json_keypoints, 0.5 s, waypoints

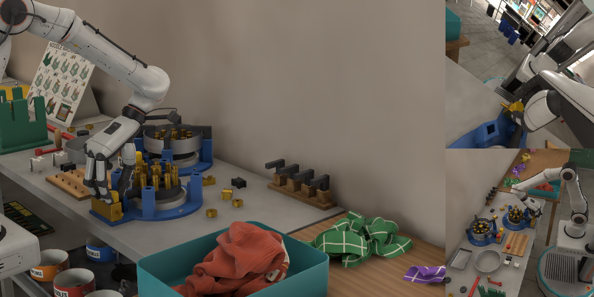R 405 -79 876, -5 1 -100, -100 1 5, 17, tips 22 47 175, 36 86 178, 9 86 177, -15 61 80, -31 59 73. Base. Camera -455 -1437 1513, 64 70 -31, 74 -68 -1
{"arm": {"points": [410.8, -80.1, 996.1, 423.4, -78.8, 875.3, 386.2, -78.5, 877.2], "thumb": [22.5, 47.1, 175.3], "index": [36.3, 85.5, 178.2], "middle": [8.7, 85.7, 176.8], "ring": [-14.7, 60.9, 79.9], "little": [-31.0, 59.2, 72.6]}, "base": [0.0, 0.0, 0.000]}

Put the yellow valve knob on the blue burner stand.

{"arm": {"points": [410.3, -81.1, 999.9, 415.9, -79.6, 879.5, 393.7, -79.5, 880.6], "thumb": [26.8, 87.9, 158.3], "index": [29.7, 62.0, 169.3], "middle": [7.5, 64.6, 167.8], "ring": [-14.2, 61.5, 79.8], "little": [-30.3, 58.5, 73.3]}, "base": [-0.1, 0.0, 0.000]}
